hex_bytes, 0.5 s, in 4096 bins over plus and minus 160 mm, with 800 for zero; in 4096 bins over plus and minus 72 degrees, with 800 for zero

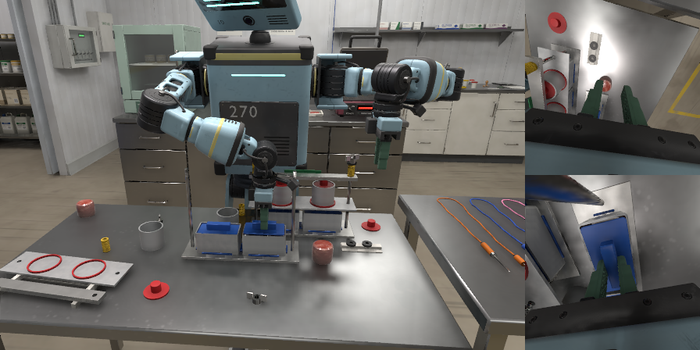R 5 485 893, 0 100 0, -7 0 -100, 17. L 303 281 841, -1 100 0, -8 0 -100, 29. Base. Camera 587, 0 35 94, 100 0 0

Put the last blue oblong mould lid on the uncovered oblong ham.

7FE80087D800800800FFF800800800800800800BC6800800800
